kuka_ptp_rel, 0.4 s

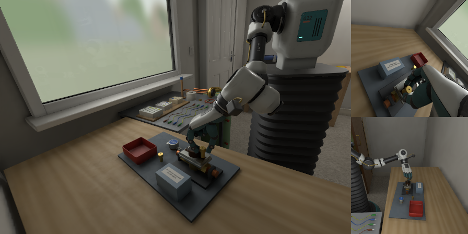R joints 38 6 65 -32 -99 83, 542 -390 115, 1 1 -100, -4 -100 -1, 21, tips 16 29 124, 24 64 125, 6 65 125, -10 41 64, -21 39 60. Torso joints 395. Base. Camera 962 -325 412, -87 -30 -40, -29 95 -8

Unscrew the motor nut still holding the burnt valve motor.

PTP_REL {A1 12.19, A2 0.03, A3 -21.66, A4 3.75, A5 -7.46, A6 27.25}
GRIP(12.6)
SET_thumb({thumb_x -0.9, thumb_y 4.0, thumb_z 0.0})
SET_index({index_x 0.0, index_y -5.0, index_z 0.0})
SET_middle({middle_x 0.0, middle_y -5.1, middle_z 0.0})
SET_ring({ring_x 0.0, ring_y -1.1, ring_z 0.6})
